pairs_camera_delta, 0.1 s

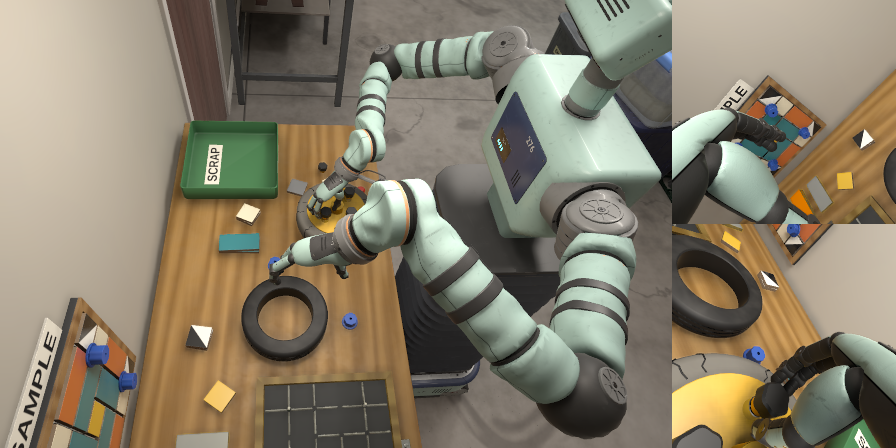R -24 -34 1100, -7 56 82, -89 34 -31, 32, tips 13 17 104, 20 62 106, 5 61 105. L -37 75 657, -8 56 83, 99 -1 11, 81, tips 13 10 103, 20 -89 104, 5 -89 105. Base. Camera 1898, 9 -56 -83

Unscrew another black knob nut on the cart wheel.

R: position x=+0 y=+0 z=+0 rotation rx=-2.0 ry=+15.3 rz=+23.1 grip=-2 thumb thumb_x=+0 thumb_y=+1 thumb_z=+0 index index_x=+0 index_y=-3 index_z=+0 middle middle_x=+0 middle_y=-1 middle_z=+0 | L: position x=+0 y=+0 z=+0 rotation rx=+0.0 ry=-0.1 rz=+0.0 | base forward=+0 left=+0 turn_left=+0.0
